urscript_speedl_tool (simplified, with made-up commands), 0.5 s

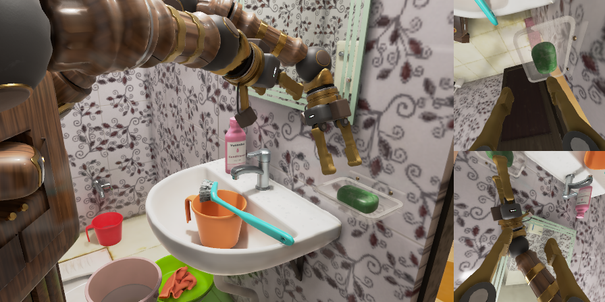R 95 114 616, 55 42 72, -80 0 60, 60. L 232 265 614, 25 88 -40, 85 0 53, 62. Camera 1182, 0 36 93, 100 0 0

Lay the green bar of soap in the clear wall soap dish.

right: speedl(in_tool([0.000, 0.000, 0.000, 0.00, 0.00, 0.00]), a=5)
right: rq_move(103)
left: speedl(in_tool([-0.004, -0.011, -0.012, 0.00, 0.00, 0.00]), a=5)
left: rq_move(98)
